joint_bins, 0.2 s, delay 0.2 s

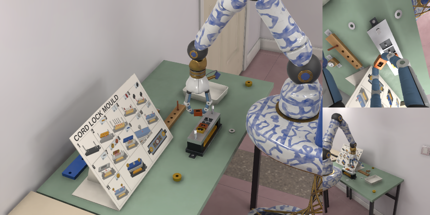R joints -20 25 -11 125 10 30 -118, 424 66 120, 1 0 -100, -49 87 0, 95, tips 0 -118 121, 22 10 150, -22 10 150. Torso joints 584. Base. Camera -223 1465 1209, 41 -71 -57, -88 -47 -5

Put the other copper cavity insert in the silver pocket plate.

119 124 122 137 132 123 154 144 128 128 128 128 128 128 128 128 128 128 128 128 128
